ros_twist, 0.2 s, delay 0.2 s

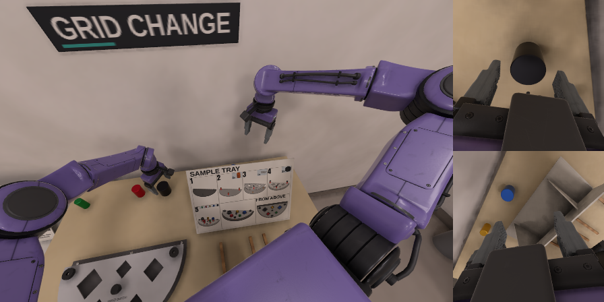R 452 -351 325, 0 0 -100, -90 -44 0, 74. L 588 67 78, 0 0 -100, 63 -78 0, 82. Base. Camera 119 -37 733, 58 -31 -75, -47 -88 0

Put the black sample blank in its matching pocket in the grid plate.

right_twist: {linear: {x: 0.000, y: 0.000, z: 0.000}, angular: {x: 0.00, y: 0.00, z: 0.00}}
right_gripper: {position: 0.074}
left_twist: {linear: {x: 0.000, y: 0.001, z: -0.020}, angular: {x: 0.00, y: 0.00, z: 0.00}}
left_gripper: {position: 0.082}
cmd_vel: {linear: {x: 0.000, y: 0.000}, angular: {z: 0.00}}
